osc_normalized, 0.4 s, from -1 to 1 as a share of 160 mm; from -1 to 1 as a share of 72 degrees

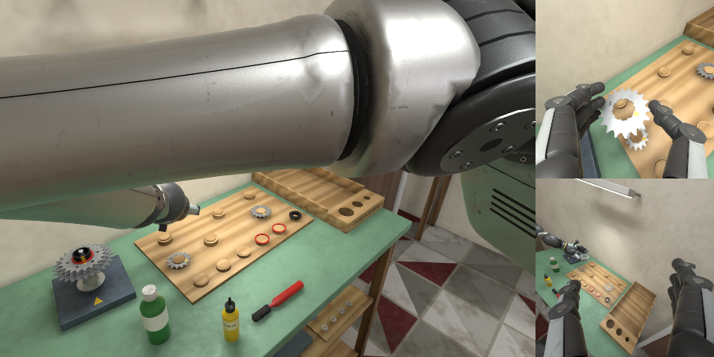R 512 -112 537, 51 81 -28, 85 -43 31, 126, tips 0 -75 145, 23 74 147, 0 74 147, -23 74 147. L 552 479 165, 81 2 -59, -14 -97 -22, 63, tips 0 44 145, 23 -37 147, 0 -36 147, -23 -43 146. Base. Camera -116 427 603, 84 -24 -49, -27 -96 2

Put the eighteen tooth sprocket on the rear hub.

[-0.001, 0.002, 0.000, 0.000, 0.000, 0.000, -1.00, 0.000, 0.000, 0.000, 0.000, 0.000, 0.000, 0.000, 0.000, 0.000, 0.000, 0.000, 0.000, -0.200, 0.537, 0.079, 0.004, 0.031, -0.222, 0.24, 0.000, 0.000, 0.000, 0.000, 0.000, 0.000, 0.000, 0.000, 0.000, 0.000, 0.000, 0.000, 0.000, 0.000, 0.000]
